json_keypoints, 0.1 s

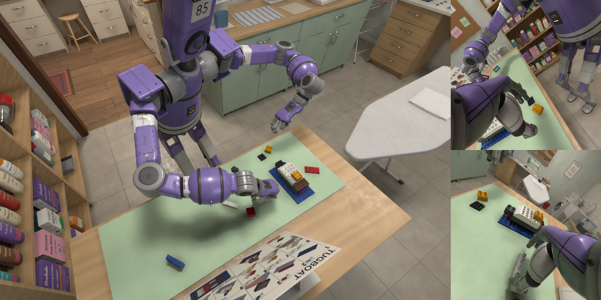R 540 -50 910, 0 0 -100, 40 92 0, 55, tips 15 -1 124, 15 95 126, 6 44 74, -10 40 66. L 400 226 1001, 0 0 -100, 23 97 0, 55, tips 15 -11 124, 24 -82 126, 7 -82 125, -10 -41 66. Base. Camera 733 -429 1729, -45 42 -79, 71 71 -3
{"right": {"points": [539.5, -50.3, 1030.0, 524.8, -84.7, 909.9, 554.7, -15.6, 910.1], "thumb": [15.5, -0.6, 124.4], "index": [15.4, 95.3, 126.0], "middle": [5.9, 44.0, 74.2], "ring": [-9.9, 40.2, 66.1]}, "left": {"points": [399.9, 225.5, 1120.7, 408.1, 262.6, 1000.7, 391.0, 189.1, 1000.6], "thumb": [14.8, -11.4, 124.4], "index": [23.7, -81.7, 125.6], "middle": [6.5, -81.9, 125.4], "ring": [-10.3, -40.6, 66.1]}, "base": [0.0, 0.0, 0.000]}

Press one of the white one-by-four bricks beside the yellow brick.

{"right": {"points": [539.2, -50.4, 1012.3, 525.2, -82.2, 892.2, 553.6, -18.3, 892.4], "thumb": [15.4, 4.3, 124.4], "index": [15.4, 92.6, 125.0], "middle": [5.9, 44.0, 74.3], "ring": [-9.9, 40.2, 66.2]}, "left": {"points": [399.9, 225.6, 1120.7, 408.1, 262.7, 1000.8, 391.0, 189.0, 1000.6], "thumb": [14.8, -11.7, 124.4], "index": [23.6, -81.3, 125.6], "middle": [6.5, -81.4, 125.4], "ring": [-10.3, -40.6, 66.2]}, "base": [0.1, 0.0, 0.000]}
